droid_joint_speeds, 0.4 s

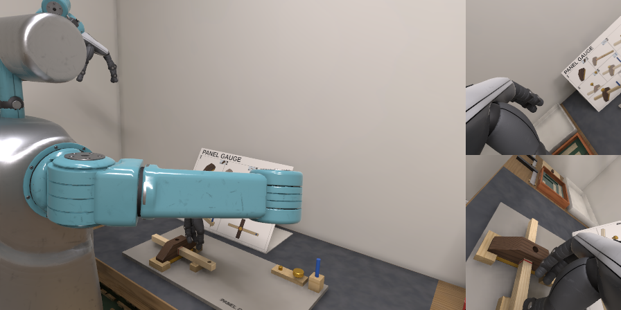R joints 91 43 -103 108 84 -40 -4, 451 -87 92, 0 -1 -100, 36 93 -1, 32, tips 15 23 124, 21 70 126, 4 70 125. L joints 136 55 -71 96 95 -111 42, 407 303 534, 0 0 -100, -100 0 0, 96, tips 15 12 123, 21 -106 124, 4 -106 125. Torso joints 345. Base. Camera -184 -694 553, 77 59 -23, 61 -79 4

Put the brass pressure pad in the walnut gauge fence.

[-0.68, -0.06, 0.74, 0.51, -1.65, -1.23, 2.37, 0.67, 0.000, 0.000, 0.000, 0.000, 0.000, 0.000, 0.000, 0.000, 0.000, 0.00, 0.00, 0.00, -0.01, 0.00, 0.00, -0.01, 0.00, 0.000, 0.000, 0.000, 0.000, 0.000, 0.000, 0.000, 0.000, 0.000, -0.003, 0.000, 0.000, 0.000]
